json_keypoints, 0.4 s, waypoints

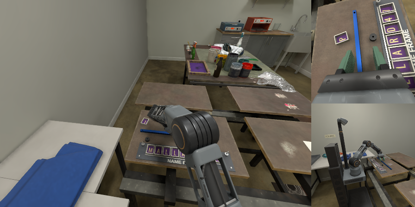R 527 105 62, 1 -79 -61, -100 -2 0, 49. Base. Head 9 37. Camera 26 180 628, 78 12 -61, 15 -99 0
{"arm": {"points": [525.6, 199.9, 135.5, 561.7, 105.7, 61.8, 492.3, 104.4, 62.1]}, "base": [0.0, 0.0, 0.000], "head": [0.150, 0.654]}

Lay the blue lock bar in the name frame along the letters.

{"arm": {"points": [546.3, 211.0, 127.3, 580.4, 117.1, 53.6, 517.0, 115.6, 53.6]}, "head": [0.148, 0.656]}
